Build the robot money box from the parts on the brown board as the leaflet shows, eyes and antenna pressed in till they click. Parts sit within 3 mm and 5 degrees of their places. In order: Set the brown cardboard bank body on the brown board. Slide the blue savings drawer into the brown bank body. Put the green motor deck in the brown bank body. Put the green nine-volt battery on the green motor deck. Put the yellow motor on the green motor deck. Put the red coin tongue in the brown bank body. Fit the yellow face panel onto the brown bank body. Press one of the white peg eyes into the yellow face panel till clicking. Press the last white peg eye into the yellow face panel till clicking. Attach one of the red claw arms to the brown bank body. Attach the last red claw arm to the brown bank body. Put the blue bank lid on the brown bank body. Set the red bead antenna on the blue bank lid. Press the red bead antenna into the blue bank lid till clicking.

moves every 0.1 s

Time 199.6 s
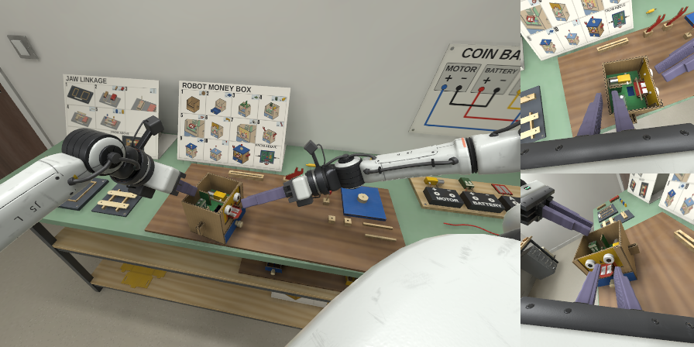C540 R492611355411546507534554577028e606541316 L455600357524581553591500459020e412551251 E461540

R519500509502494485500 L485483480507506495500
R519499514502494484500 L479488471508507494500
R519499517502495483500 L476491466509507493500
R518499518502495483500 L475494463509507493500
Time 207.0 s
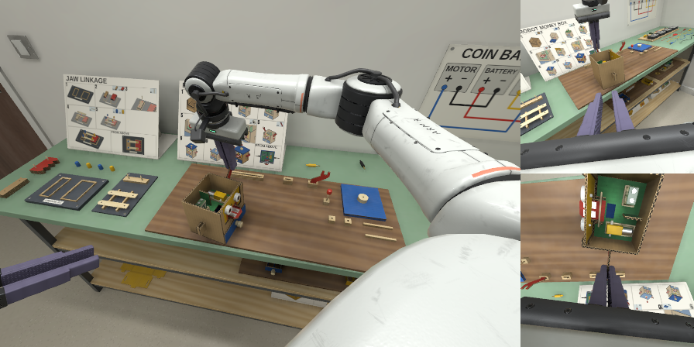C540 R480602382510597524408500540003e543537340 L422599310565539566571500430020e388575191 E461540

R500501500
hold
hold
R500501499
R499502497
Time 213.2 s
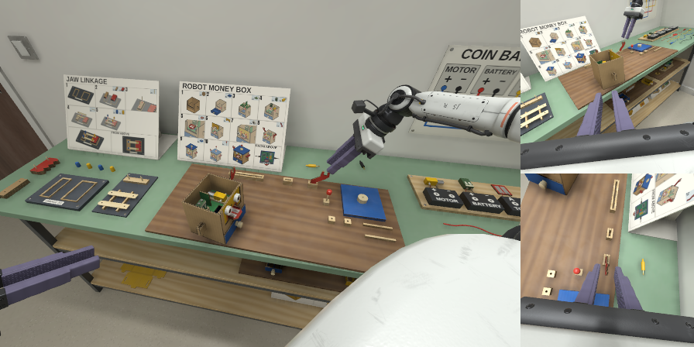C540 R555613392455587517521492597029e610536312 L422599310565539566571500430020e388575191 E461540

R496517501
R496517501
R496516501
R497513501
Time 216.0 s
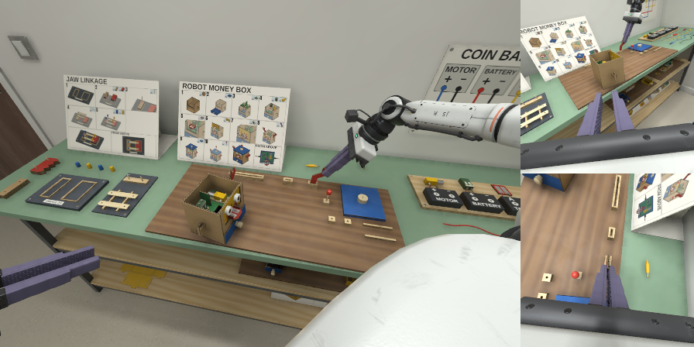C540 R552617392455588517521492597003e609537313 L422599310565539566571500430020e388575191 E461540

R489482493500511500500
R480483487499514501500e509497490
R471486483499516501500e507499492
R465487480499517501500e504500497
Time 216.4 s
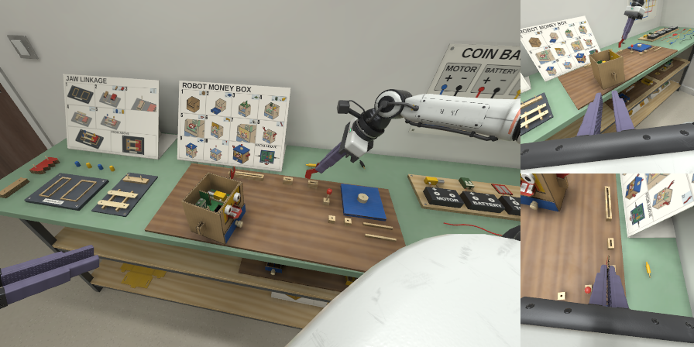C540 R544609387459587526541492591003e612535308 L422598310565539566571500430020e388575191 E461540

R462486478498518501500
R461486478498518501500
R460486478498518501500
R460484478498517501500
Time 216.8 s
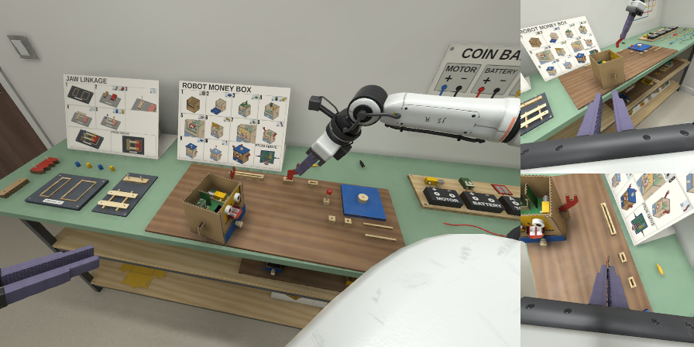C540 R526603377466588535564494577003e610536311 L422599310565539566571500430020e388575191 E461540

R460482478499517501500
R460481478499518501500
R461480478498518501500
R462480478498517501500e458503532
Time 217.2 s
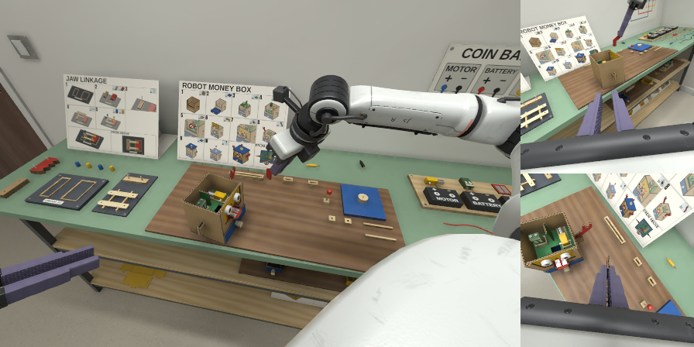C540 R508594367475588541582497557003e598539323 L422599310565539566571500430020e388575191 E461540

R462479479499517501500e451499531
R462478479499517500500e443497530
R462479478498517500500
R463479478499518501500
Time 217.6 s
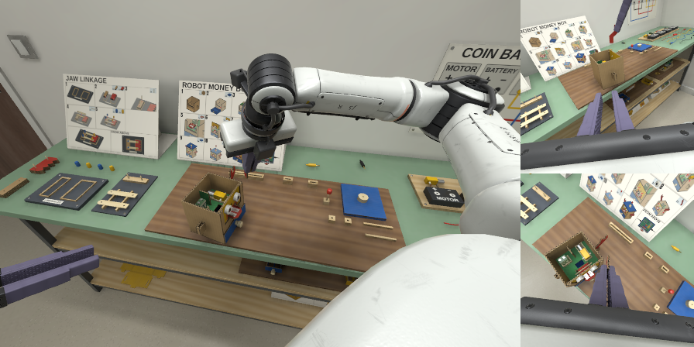C540 R491584358486589544594498534003e574538336 L422598310565539566571500430020e388575191 E461540

R464479477499518501500e437486513 Le501500500
R465481477499518501500e441472506
R466484477499518500500e446465500
R469488478498518501500e450468494
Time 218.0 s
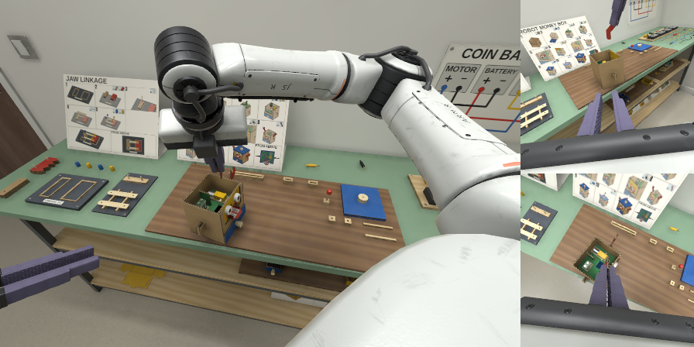C540 R476576348499589545600499506003e547527340 L422599310565539566571500430020e388575191 E461540

R471493479498517501500e455472490
R473502480499517501500e458476487
R476512482499517501500e463481486
R482527485499515501500e470487487
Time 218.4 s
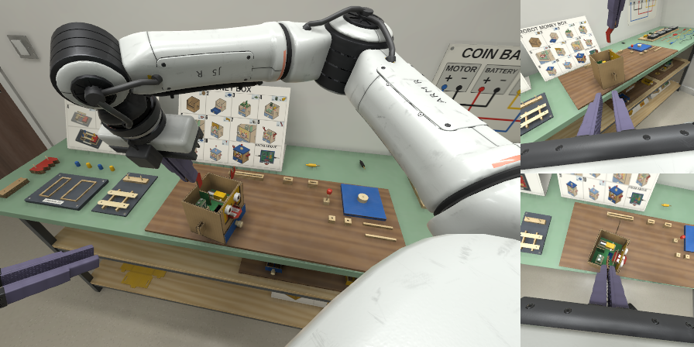C540 R464576339510590543598499479003e528516334 L422598310565539566571500430020e388575191 E461540

R488539488499513502500e476498491
R493542493499509502500e483512497
R497539496499506501500e489517500
R499529498
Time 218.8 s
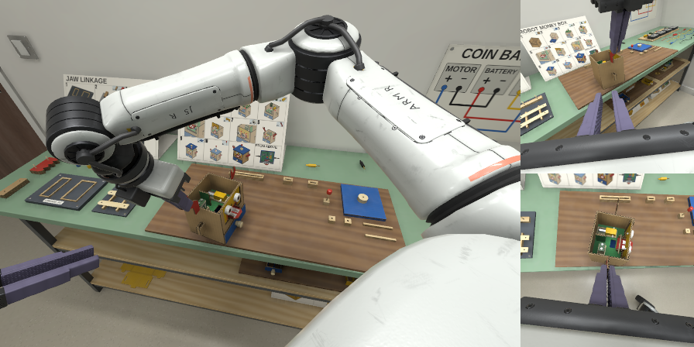C540 R460594335516590540593500463003e519519332 L422599310565539566571500430020e388575191 E461540

R500519499500502500500
R500515499
R500513500500501500500
R500507500
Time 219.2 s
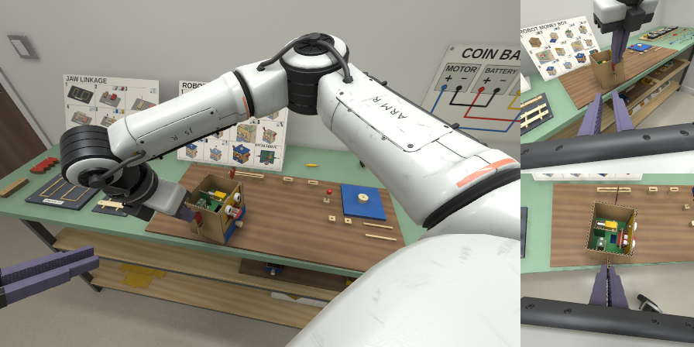C540 R460601335517590539592500461003e518523332 L422599310565539566571500430020e388575191 E461540

hold
hold
R501502502499500501500
R501504503
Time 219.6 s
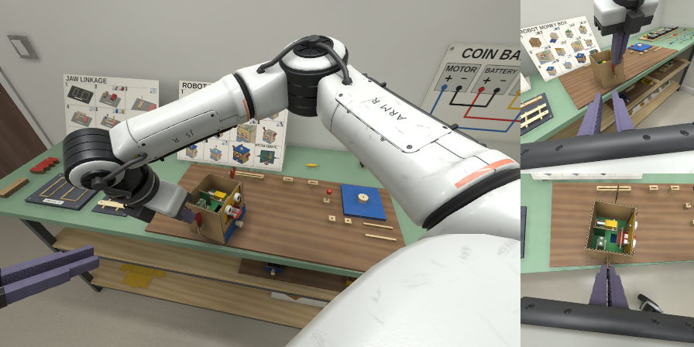C540 R460602335516591539592500461003e518524332 L422599310565539566571500430020e388575191 E461540

R501505502
R500505501
R500505500
R500504500
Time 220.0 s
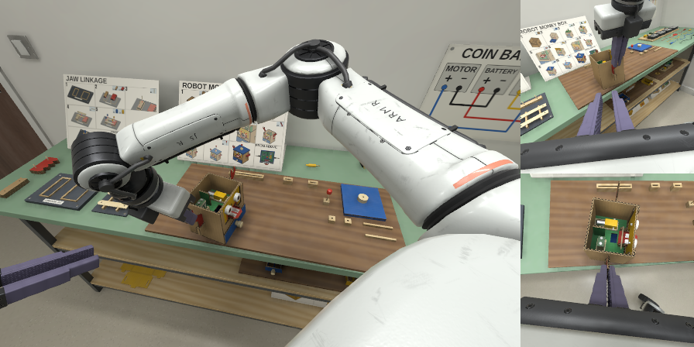C540 R460605336516591539592500461003e519525333 L422599310565539566571500430020e388575191 E461540

R500502500
hold
hold
R500506500
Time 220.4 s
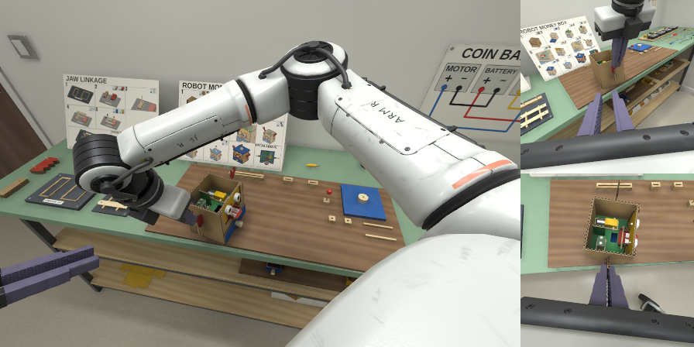C540 R460605336516591539592501461003e519525333 L422599310565539566571500430020e388575191 E461540

R500511500
R500511500
R500508500
R500505500
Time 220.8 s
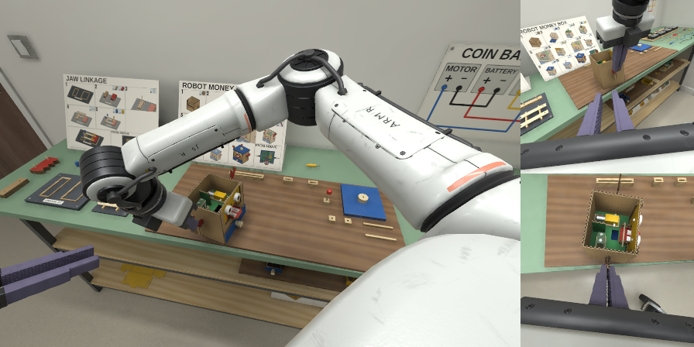C540 R460610336516591539592500461003e518528333 L422599310565539566571500430020e388575191 E461540

hold
R500501500
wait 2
R500501500499500500513
hold
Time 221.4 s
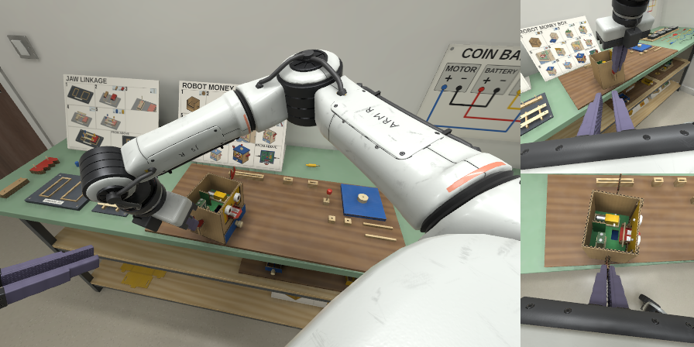C540 R460610336516591538592500461004e518528333 L422599310565539566571500430020e388575191 E461540

hold
hold
hold
hold
R500491500
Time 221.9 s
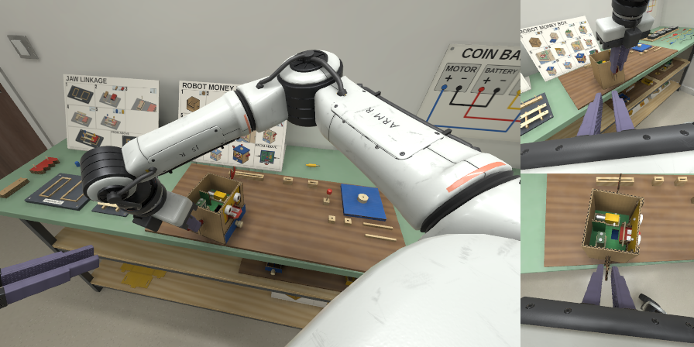C540 R460610336516591538592500461016e518528333 L422599310565539566571500430020e388575191 E461540

R501482500
R503477501
R508477504
R521482511
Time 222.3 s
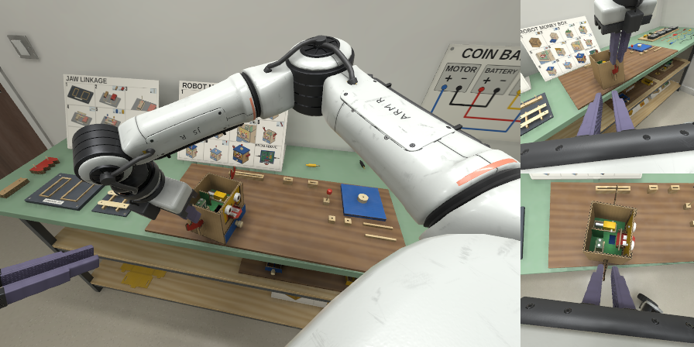C540 R462601337516591538592500461016e521523333 L422599310565539566571500430020e388575191 E461540

R535490516500499500500
R544496520501498500500
R547500521501498499500e549496509
R548503521500498499500e552499506
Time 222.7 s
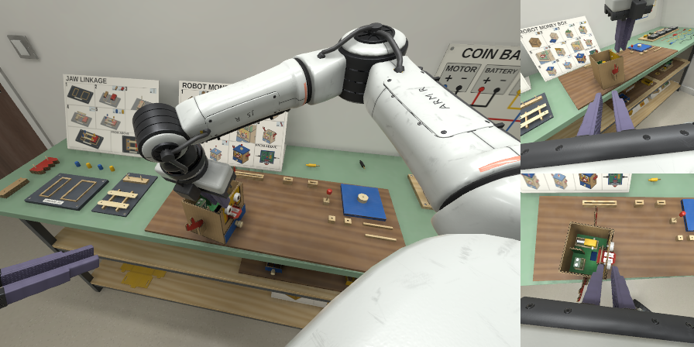C540 R480598345515591539593501464016e541521338 L422599310565539566571500430020e388575191 E461540

R548505521500498499500e553503503
R549506520500497499500e555506499
R549506520501497499500e554506494
R549507519501497499500
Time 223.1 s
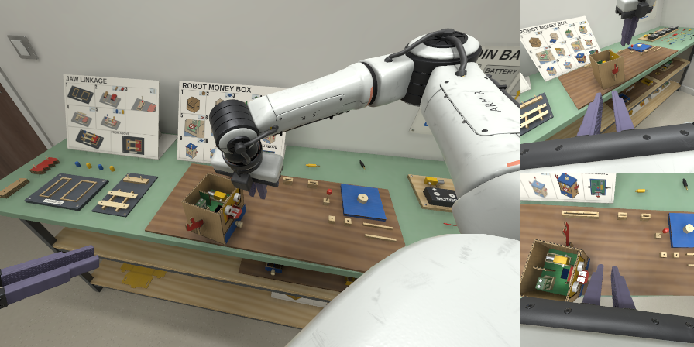C540 R502601354513590541595501468016e566523337 L422599310565539566571500430020e388575191 E461540

R548508518501496500500
R549508518501495500500
R549509518501495499500
R549509517501495499500
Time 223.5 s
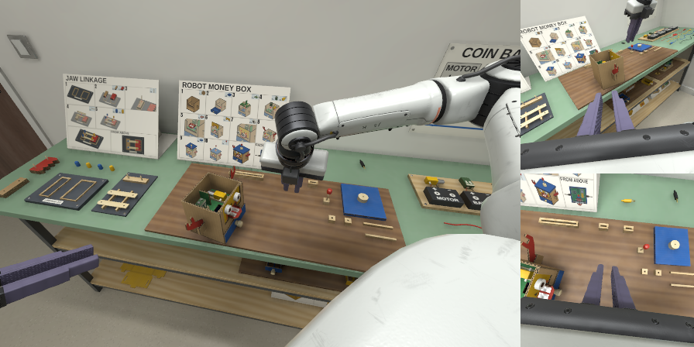C540 R524604362510590542597501475016e591530328 L422598310565539566571500430020e388575191 E461540

R549510516501495499540
R549510515501495499500
R550510514501494499500
R550510514501493500500
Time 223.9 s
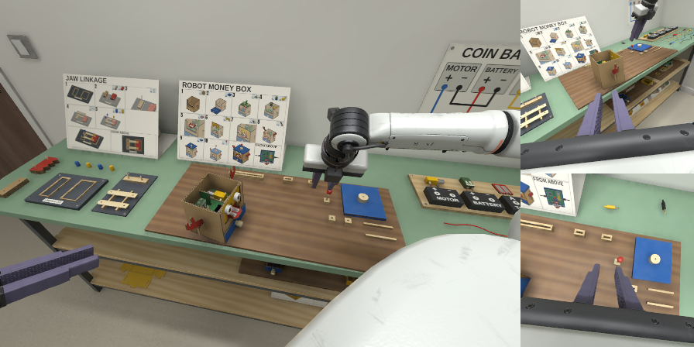C540 R546609368507590544599500484042e611539311 L422598310565539566571500430020e388575191 E461540

R549511513502493500500e528519455
R549512512502492499500
R548513511502492499500
R546515510502492499500
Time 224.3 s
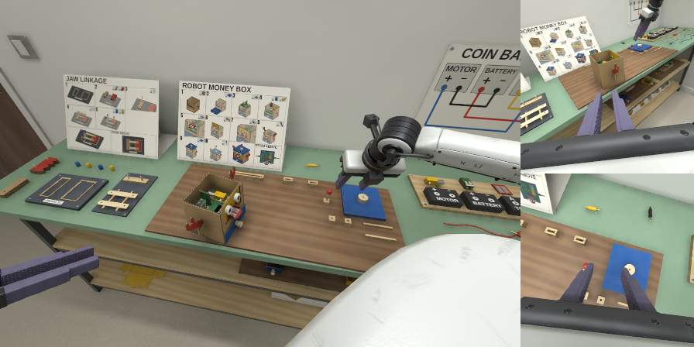C540 R568614374502588547600500495056e621546291 L422599310565539566571500430020e388575191 E461540

R541515508501491500500e509507471
R529515505501492500500
R516513503501494500500
R507507501501497499500
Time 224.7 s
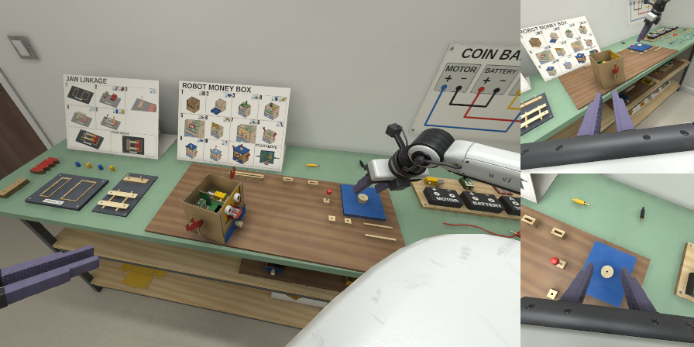C540 R581621376496588548600501507056e624548282 L422599310565539566571500430020e388575191 E461540

hold
hold
R498507501
R498513502
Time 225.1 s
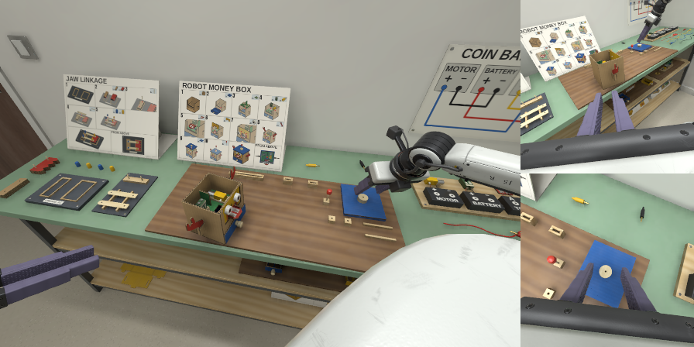C540 R582623377496587548600500508056e624548283 L422599310565539566571500430020e388575191 E461540

R499515503
R499514503
R499511502
R500508502
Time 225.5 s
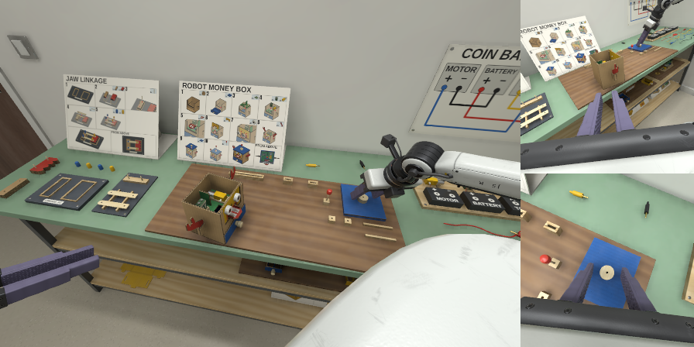C540 R581629378496587548600500508056e623547285 L422599310565539566571500430020e388575191 E461540

R500505501
R500504501
hold
hold
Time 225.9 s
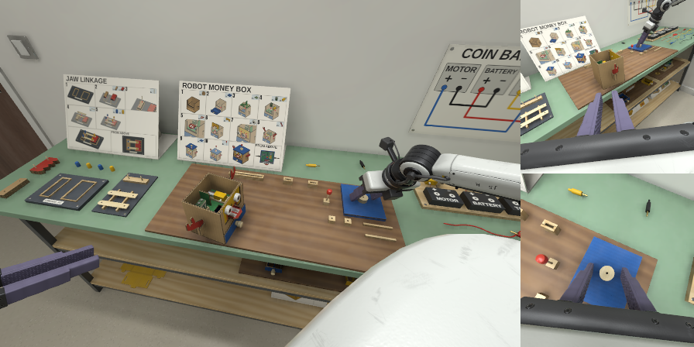C540 R581631378496587548600500508056e623547286 L422599310565539566571500430020e388575191 E461540

R500500500500500500460
R500500500500500500460
R500500500500500500460
hold
R500500500500500500460
R500500500500500500471
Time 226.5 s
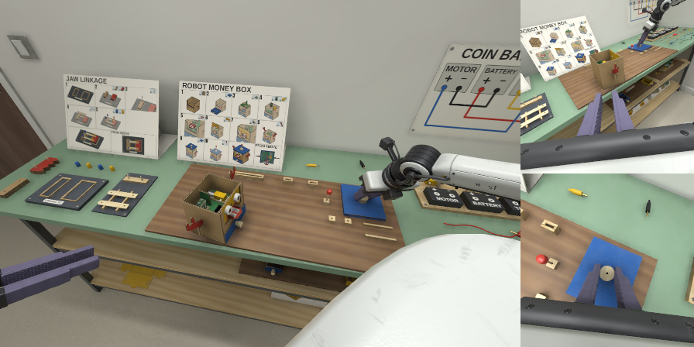C540 R581631378496587548600500508028e623547287 L422599310565539566571500430020e388575191 E461540

hold
hold
R499492500e501503496
R498482499e502503493
R492471498500501500500e501499497
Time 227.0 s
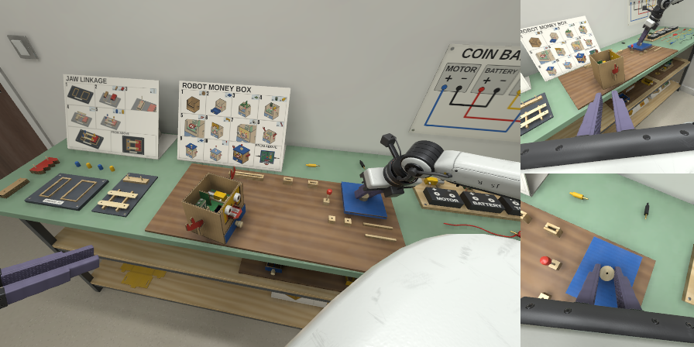C540 R581627378496587549600500508028e623548285 L422599310565539566571500430020e388575191 E461540

R485464497e499499502
R474464495499502500500e498499508
R465468493
R459473493500502500500
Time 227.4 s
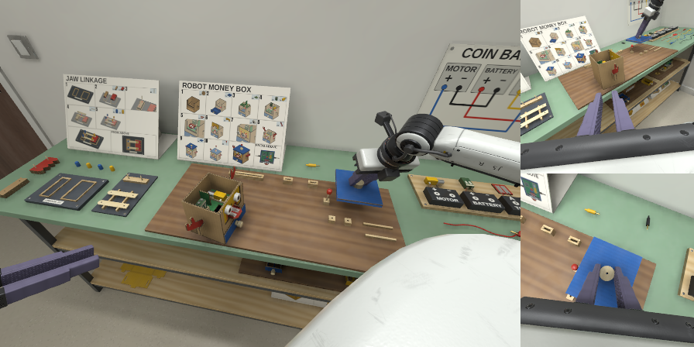C540 R570611376497588548600500506028e622547288 L422599310565539566571500430020e388575191 E461540

R455478492500502500500
R452483491500502500500
R451486491500502500500
R451488491500502500500
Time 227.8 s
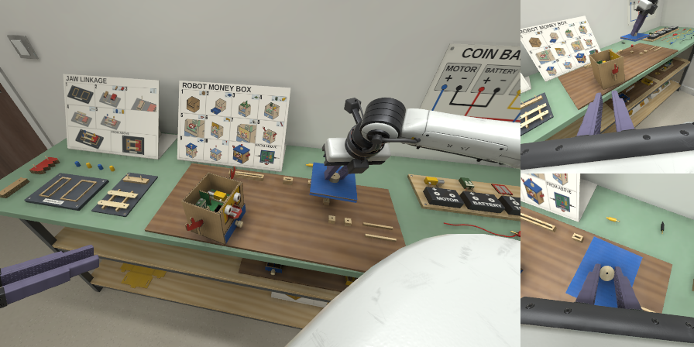C540 R549603372499587549600500502028e616541304 L422598310565539566571500430020e388575191 E461540

R450490490500502500500
R450491490500502501500
R450492491499502501500e460480537
R450493491e455478535
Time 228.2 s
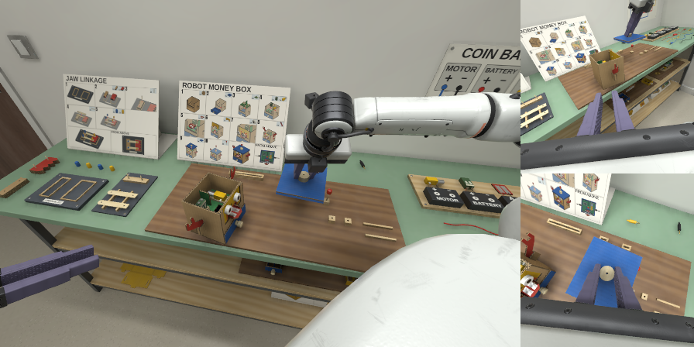C540 R526599368501588548600500499028e600533322 L422599310565539566571500430020e388575191 E461540

R450492492500502500500e452478531
R450494491 Le498497500
R450494492500502500500
R449495492500502501500
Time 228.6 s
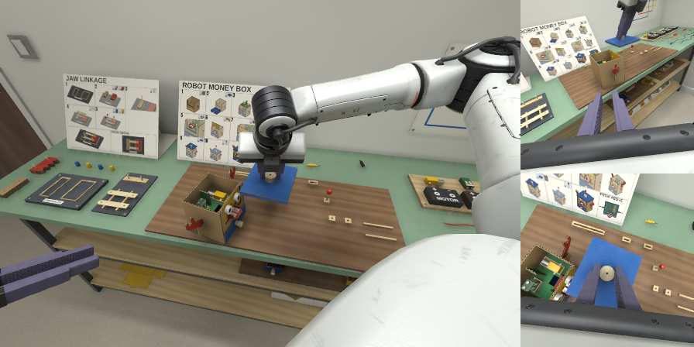C540 R504595364503588548600499495028e576524335 L422598310565539566571500430020e388574191 E461540

R449495492500502501500
R450495493500502501500
R451497493500502501500
R457500494500503500500
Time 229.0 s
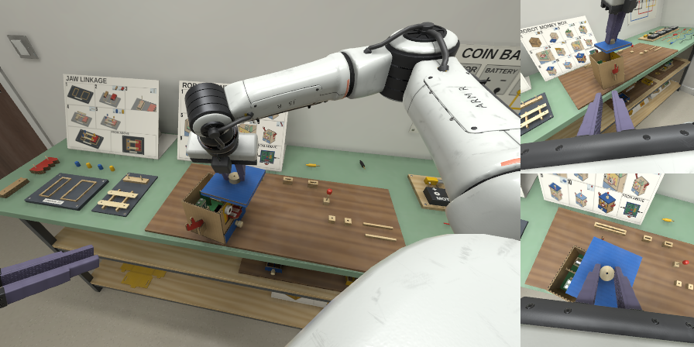C540 R482594361504588548600500491028e552521339 L422599310565539566571500430020e388574191 E461540

R466503496500503500500
R477506498501502501500
R487508499501501501500
R494506499
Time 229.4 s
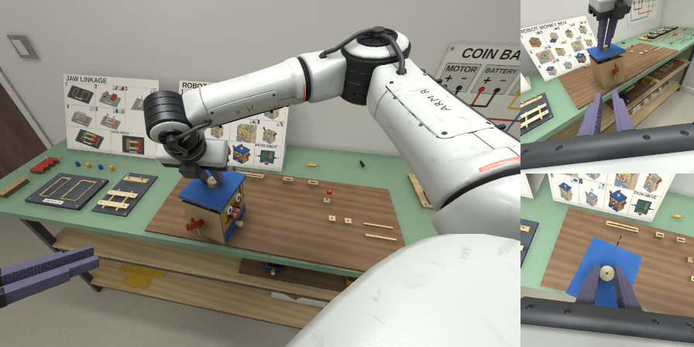C540 R470596360506587548599500488028e539523338 L422599310565539566571500430020e388574191 E461540

hold
R500500500
hold
R500500500
R500503500
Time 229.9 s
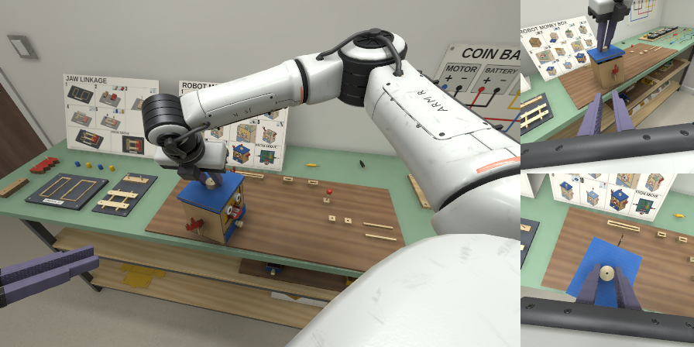C540 R470597360506587548599500488028e539523338 L422598310565539566571500430020e388574191 E461540

R500506500500501500500
R500507501
R500507501
R500506500
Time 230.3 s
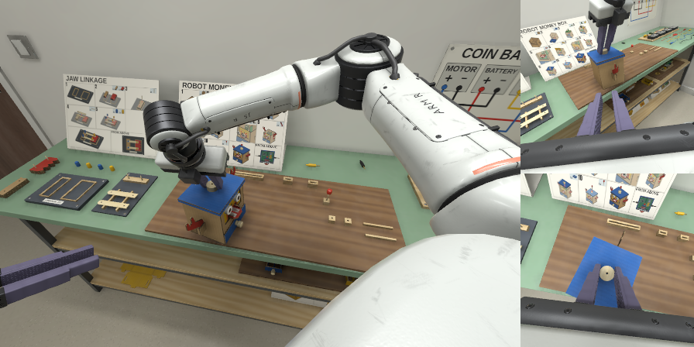C540 R470600360506587548599500487028e538524338 L422599310565539566571500430020e388574191 E461540

R500505500
hold
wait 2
R500500499500500500514
hold
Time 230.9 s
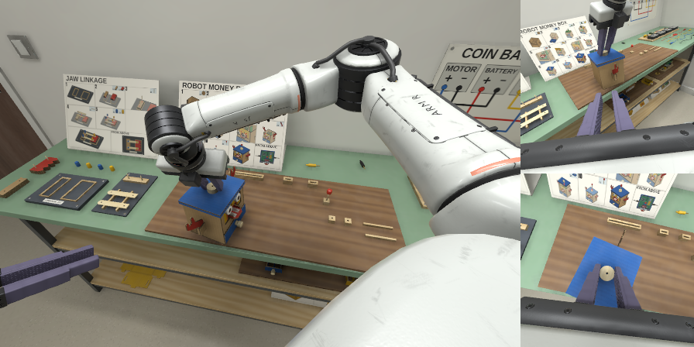C540 R470601360506587548599500487028e538525338 L422599310565539566571500430020e388574191 E461540

R500500500
hold
hold
hold
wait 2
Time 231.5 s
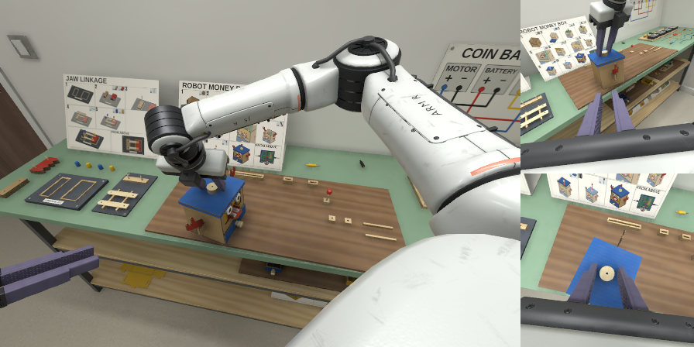C540 R470601360506587548599500487042e538525338 L422599310565539566571500430020e388574191 E461540

R500492500
R502484500
R511483502500499500500e515488500
R523487505499499501500
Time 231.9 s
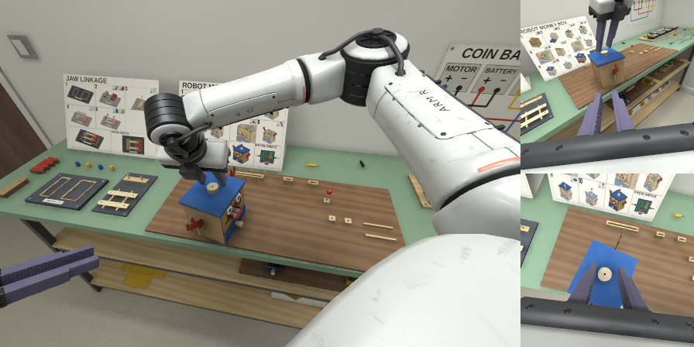C540 R472596360506587548599500488042e541522338 L422599310565539566571500430020e388574191 E461540

R536494507498499500500
R546500509499498500500
R549504510499498500500
R550506509
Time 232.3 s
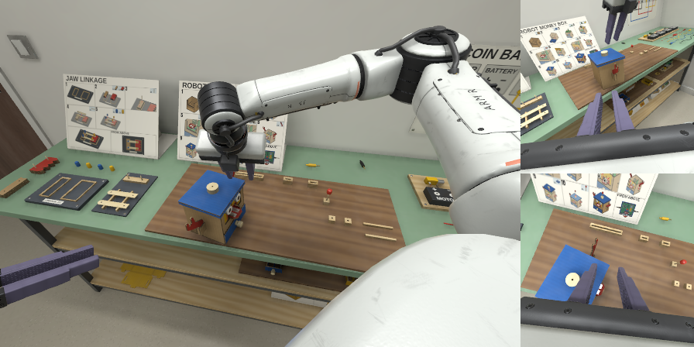C540 R491595364504588547600501490042e562523338 L422598310565539566571500430020e388574191 E461540

R550508509499499499500
R550509510499499499497
R550510510499499500500e550510480
R549511509499499500500
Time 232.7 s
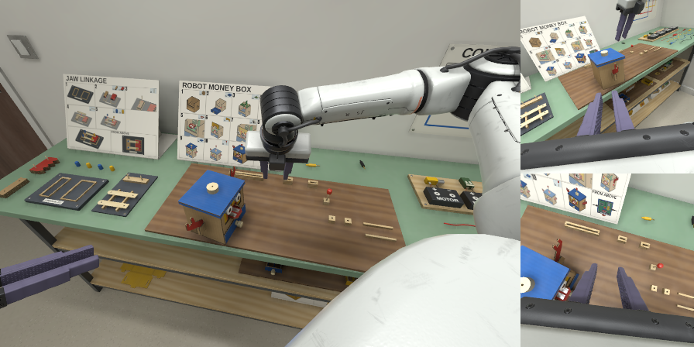C540 R513599368503589545600501492039e585528331 L422598310565539566571500430020e388574191 E461540

R549511509499499499500
R550512510498499499500
R549513510499499500500
R548514509499499500500
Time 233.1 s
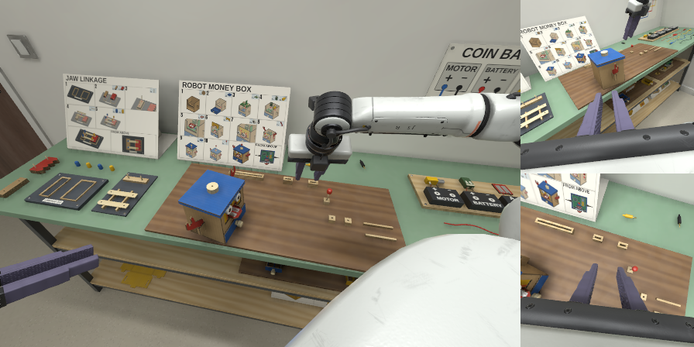C540 R535604372502590544600500494039e604535318 L422598310565539566571500430020e388574191 E461540

R545517508499498499500
R539519507
R526517505500499500500
R514514503
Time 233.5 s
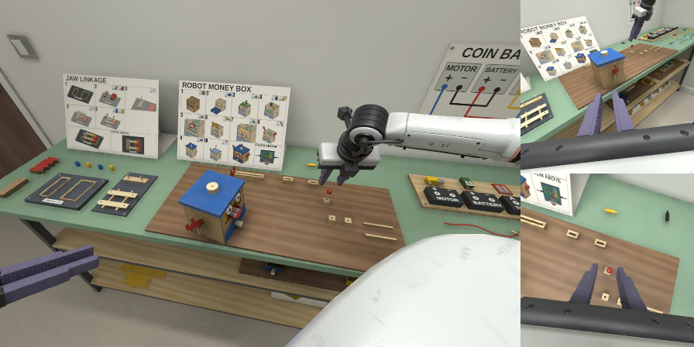C540 R552612375501590543600500497039e614540306 L422598310565539566571500430020e388574191 E461540

R506508502
hold
R500500499499500500500
hold
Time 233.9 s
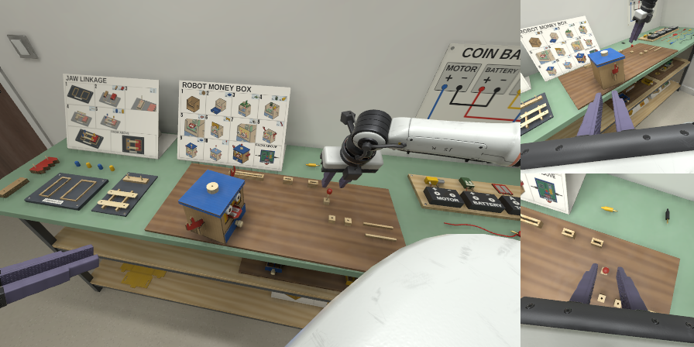C540 R554614375501591542600500497039e615540305 L422598310565539566571500430020e388574191 E461540

hold
R499507501
R499514503501500501500
R499517503
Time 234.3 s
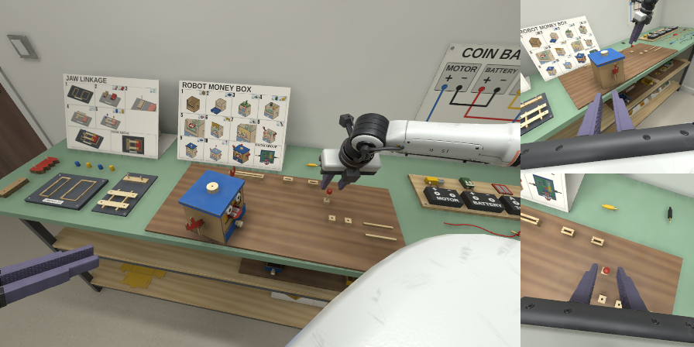C540 R553617376501591542600501497039e614540306 L422598310565539566571500430020e388574191 E461540

R500516503
R500512502
R500508502
R500506501
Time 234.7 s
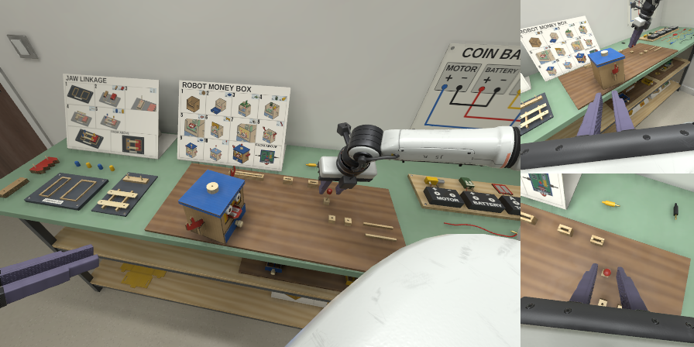C540 R553622377500590543600501497039e613540308 L422598310565539566571500430020e388574191 E461540

R500505501
hold
hold
R500500500500500500461
hold
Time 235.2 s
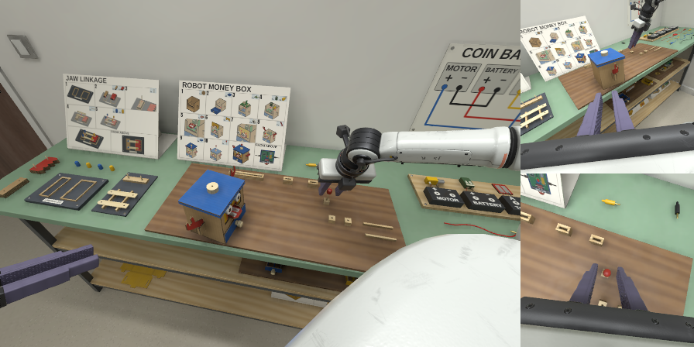C540 R553624377500590543600501497039e612539309 L422598310565539566571500430020e388574191 E461540

hold
hold
hold
hold
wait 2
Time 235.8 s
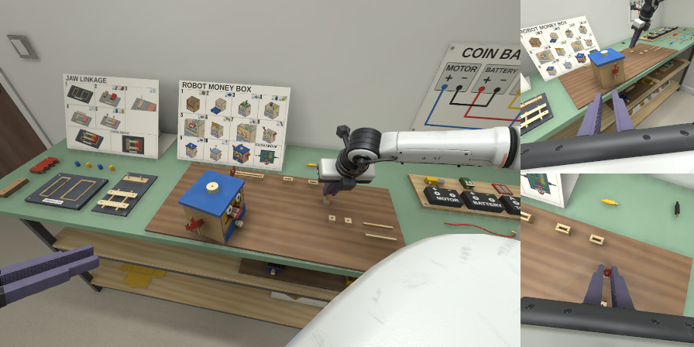C540 R553624377500590543600501497014e612539309 L422598310565539566571500430020e388574191 E461540

R500493500
R499486500
R498483499500498500500
R494481499500496500500
